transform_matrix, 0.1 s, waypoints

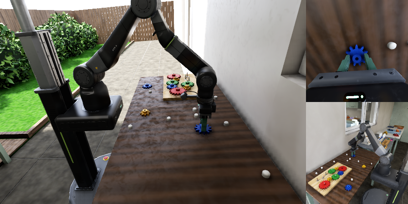R 603 -175 26, 0 0 -100, 13 99 0, 44. Base. Camera 441 -816 490, -8 89 -46, 100 4 -8
matrix: -0.991 0.132 0.001 0.603 0.132 0.991 0.002 -0.175 -0.001 0.002 -1.000 0.026; gripper: 0.044
base: 0.000 0.000 0.000

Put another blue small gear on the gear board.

gripper: 0.004
